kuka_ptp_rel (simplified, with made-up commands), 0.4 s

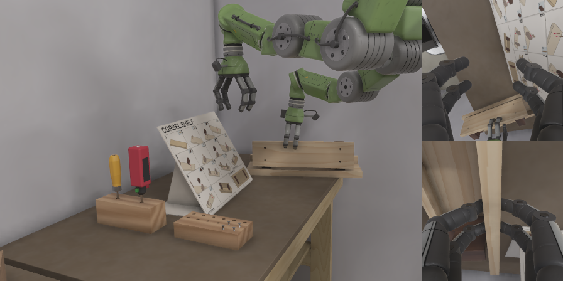R joints 40 3 45 52 147 117 -4, 471 -489 123, 13 4 -99, -26 97 1, 11, tips 18 -14 143, 18 13 144, -18 14 143, -18 -14 144. L joints -35 26 62 22 124 142 -36, 530 -113 310, 0 0 -100, 97 -26 0, 62, tips 18 39 146, 18 -39 146, -18 -39 147, -18 39 146. Torso joints 825. Base. Camera 22 981 420, 47 -87 -17, -88 -47 -4

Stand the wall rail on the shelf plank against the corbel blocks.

R: PTP_REL {A1 0.46, A2 1.87, A3 -2.05, A4 -1.59, A5 0.74, A6 -1.83, A7 0.38}
R: GRIP(0.0)
R: SET_thumb({thumb_x -0.1, thumb_y -0.1, thumb_z 1.1})
R: SET_middle({middle_x 0.0, middle_y 0.0, middle_z -0.9})
L: GRIP(62.1)
